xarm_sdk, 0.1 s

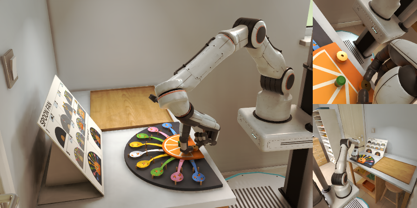R 492 299 28, 2 -2 -100, -87 -50 0, 8, tips 24 44 154, 26 84 156, 9 62 97, -14 57 86, -30 57 78. Base. Camera 732 1252 627, -10 -91 -39, -99 12 -2
arm.set_servo_cartesian([492.0, 299.4, 27.7, -179.7, -1.5, -60.2])
arm.set_gripper_position(47)
arm.move_thumb(23.8, 44.1, 154.2)
arm.move_index(25.6, 84.5, 156.0)
arm.move_middle(9.1, 61.5, 96.8)
arm.move_ring(-13.6, 56.9, 86.4)
arm.move_little(-29.5, 56.6, 77.7)
base.move(0.0, 0.0, 0.0)

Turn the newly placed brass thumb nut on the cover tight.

arm.set_servo_cartesian([493.7, 300.1, 26.9, -179.6, -0.4, -81.8])
arm.set_gripper_position(0)
arm.move_thumb(25.1, 49.6, 152.5)
arm.move_index(26.5, 78.7, 154.1)
arm.move_middle(9.1, 61.5, 93.8)
arm.move_ring(-13.7, 57.9, 83.5)
arm.move_little(-29.6, 57.4, 75.6)
base.move(0.0, -0.1, 0.0)
